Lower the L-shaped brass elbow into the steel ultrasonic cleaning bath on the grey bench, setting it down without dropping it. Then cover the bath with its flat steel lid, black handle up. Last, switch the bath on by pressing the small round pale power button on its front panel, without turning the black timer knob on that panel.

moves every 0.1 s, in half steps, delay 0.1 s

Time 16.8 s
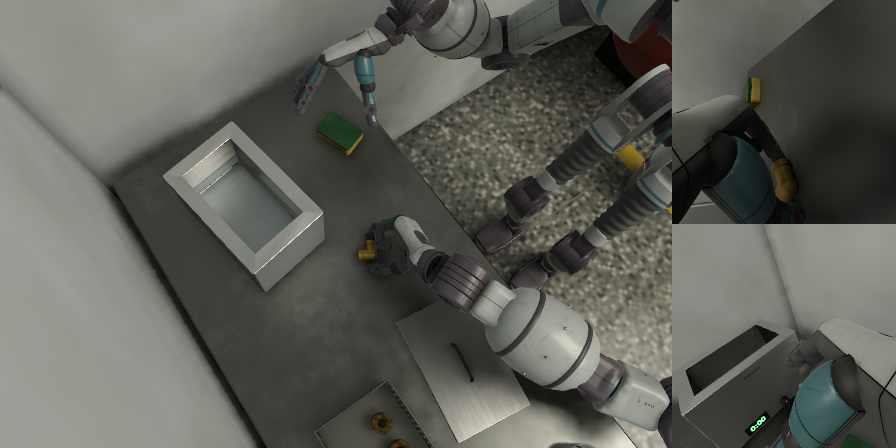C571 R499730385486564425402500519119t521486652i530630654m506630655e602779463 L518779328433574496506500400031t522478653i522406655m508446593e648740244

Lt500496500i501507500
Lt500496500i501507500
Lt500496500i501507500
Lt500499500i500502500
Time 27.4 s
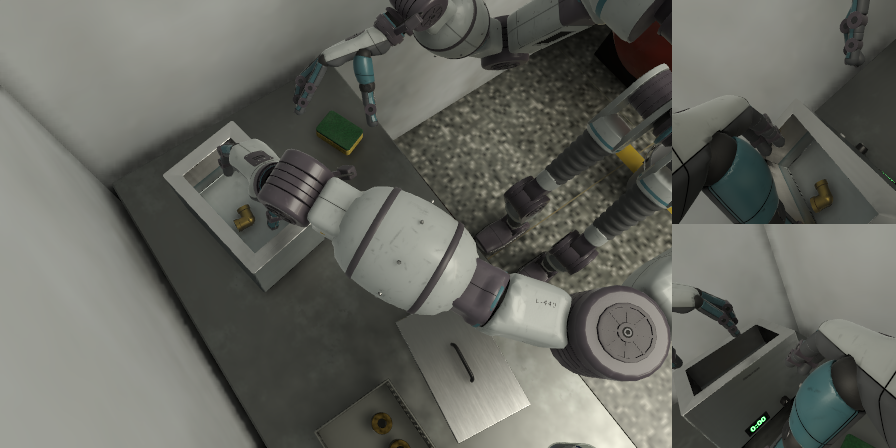C571 R499730385486564425402500519119t521486652i530630654m506630655e602779463 L463725338479597489558503419105t522505653i530379655m506381655e586676268

L597510437513468506500t500490500i500510500m500511500
L597512439511468505500t500489500i500510500m500511500
R499500502 L597512437511468505500t500488500i500511500m500511500e598508413
L597512437511468505500t500489500i500511500m500511500e600514423
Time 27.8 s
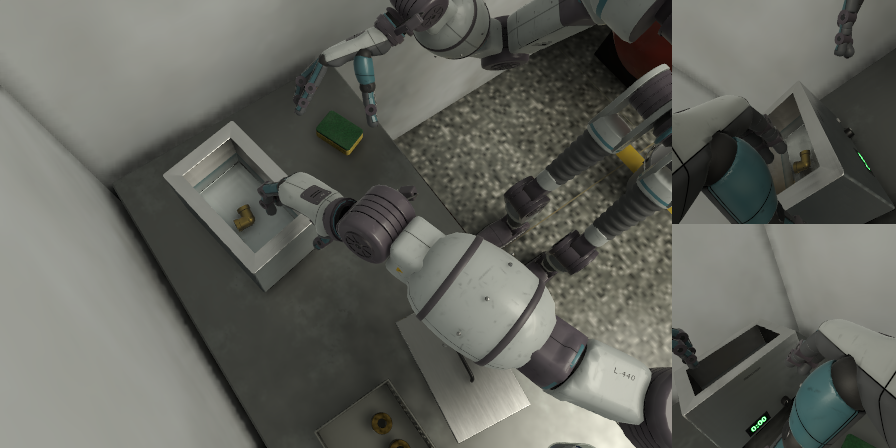C571 R499730385486564425402500519119t521486652i530630654m506630655e602779462 L483727325476597491575513435079t522493653i530392655m506395655e606676245

R500500500 L596512436511468505500t500490500i500511500m500511500e603524431
L595512438511468505500t500490500i500511500m500511500e603532440
L595514438511468505500t500491500i500511500m500505500e604538447
L595514438509468504500t500491500i500505500m500505500e609540451
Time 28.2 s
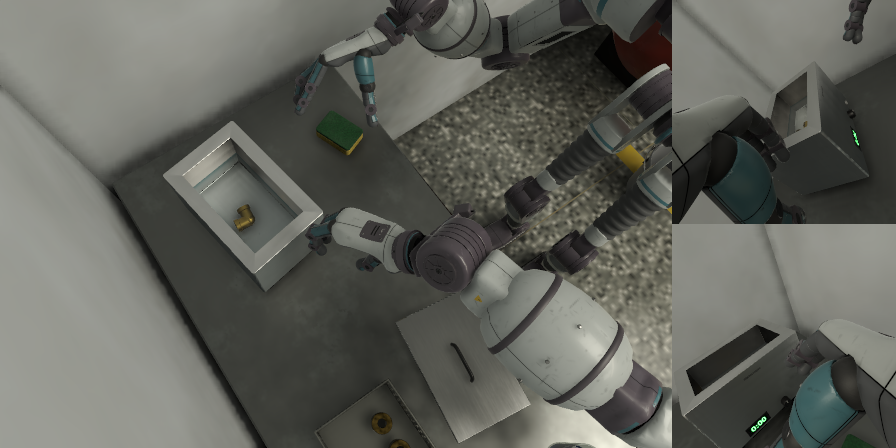C571 R499730385486564425402500519119t521486652i530630654m506630655e602779463 L504729312473596493587521456052t522480653i530406655m506409655e628681229

L595514438509468504500t500498500i500504500e610538458
L595518438508468506500t500497500e610536467
L595522438508468506500i500503500e612536472
L592528439508466506500t500492499i500506499m500503499e611538479
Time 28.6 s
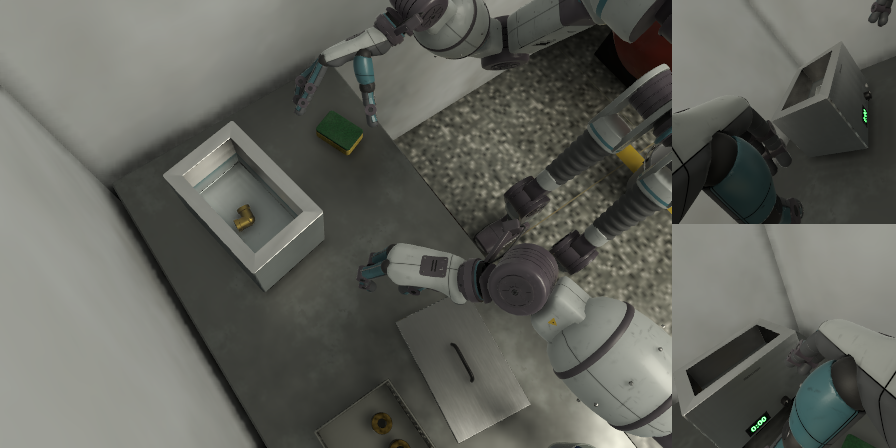C571 R499730385486564425402500519119t521486652i530630654m506630655e602779463 L524732299470595493593528479039t522473653i530413655m506413655e652689220

L590532438507466508500t500498500i500501500m500500499e612538486
L589538440507466510500i500499500m500499500e611536494
L588546444505466509500e606534499
L584556446505466509500e601534505
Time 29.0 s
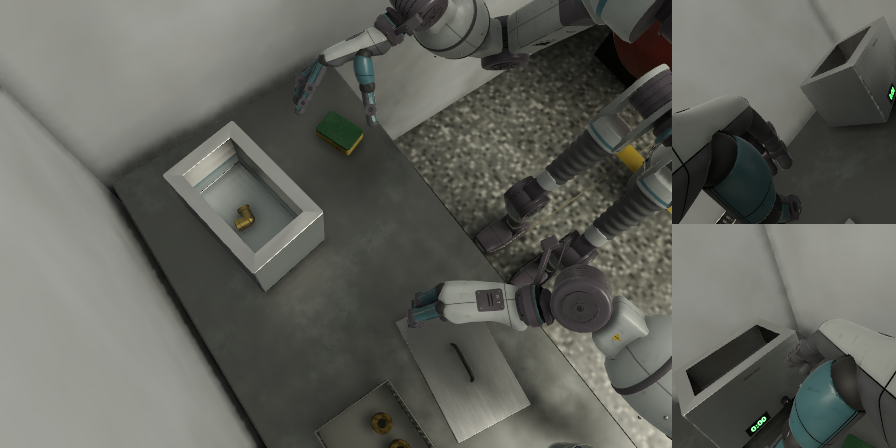C571 R499730385486564425402500519119t521486652i530630654m506630655e602779463 L543738286465593491593535504034t522469653i530415655m506414654e676697217

L582562447502466510500e597534510
L579568448502468510500e591532513
L573564452502470510500e579526515
L557552462501474507500
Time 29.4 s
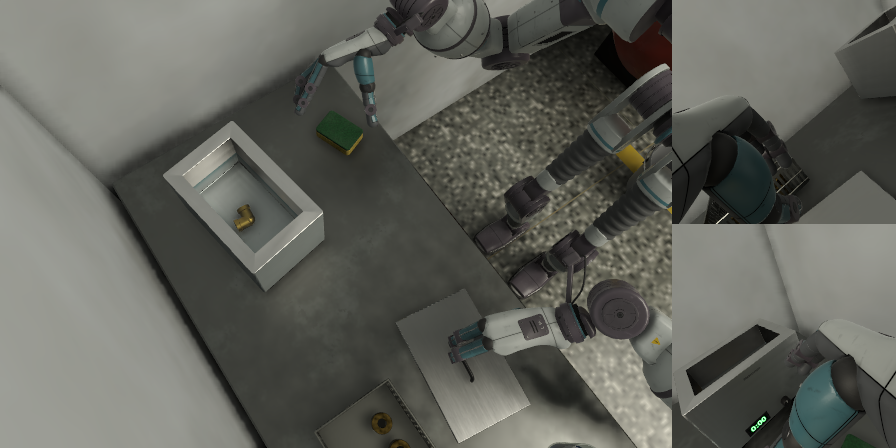C571 R499730385486564425402500519119t521486652i530630654m506630655e602779463 L561750275461591486587542527036t522470653i530414655m506413654e697703219

L540536475500482504500
L519522487499490502500
hold
L500502500
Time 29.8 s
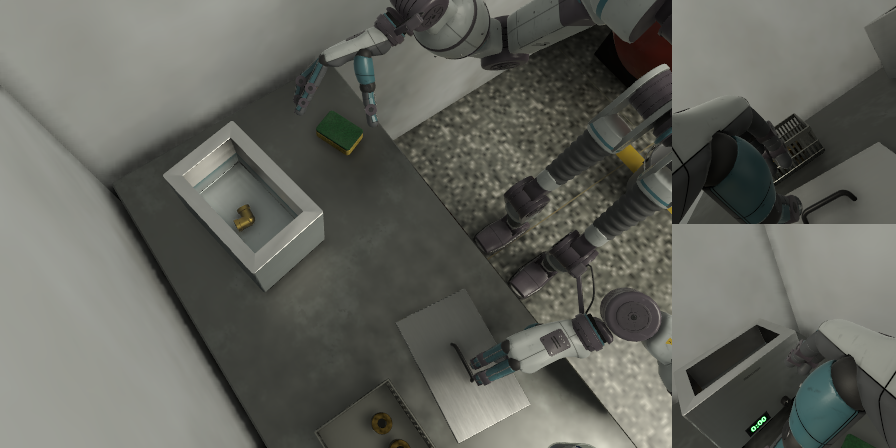C571 R499730385486564425402500519119t521486652i530630654m506630655e602779463 L570758269459589481580546538036t522470653i530414655m506413654e707706221

hold
L499502502t500498500i500502500m500502500
L492518507t500499500i500501500m500501500
L483536512t500492498i500505499m500502499
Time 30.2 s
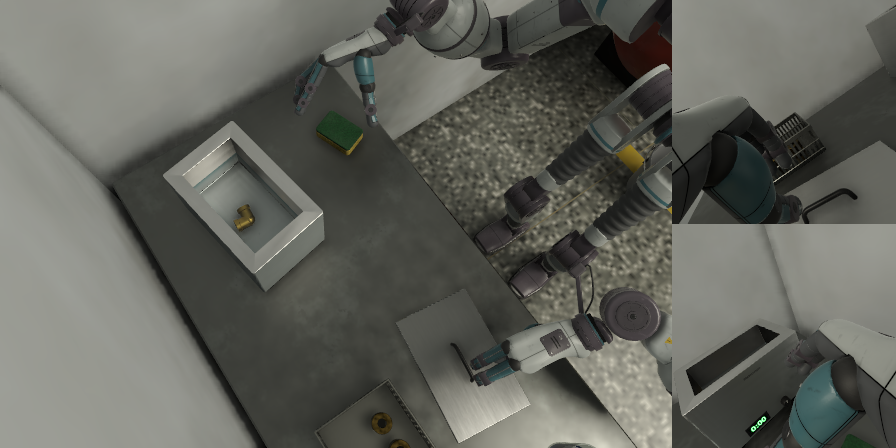C571 R499730385486564425402500519119t521486652i530630654m506630655e602779463 L570758269459589480580545539035t522470653i530415655m506414654e707707221

L475552515t500499500i500501500m500501500
L473556516t500499500i500501500e465538510
L476550509t501491498i500506498m500503499e472528509
L482538501t500501500i500501500m500501500e481518507
